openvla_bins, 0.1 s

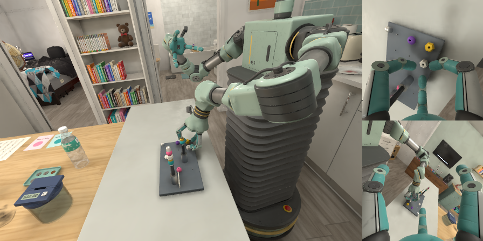R 19 -330 777, 35 51 -79, -94 15 -32, 142, tips 0 -82 147, 71 41 147, -71 41 147. L 35 98 709, -26 80 54, 61 -30 73, 30, tips 0 23 132, 20 -11 133, -20 -12 132. Base. Camera 492, -11 -85 -51

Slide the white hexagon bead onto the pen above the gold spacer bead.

128 128 128 128 128 128 255 128 128 128 128 128 128 128 128 128 128 132 131 128 128 128 54 128 128 128 128 128 128 128 128 128 128 128 128
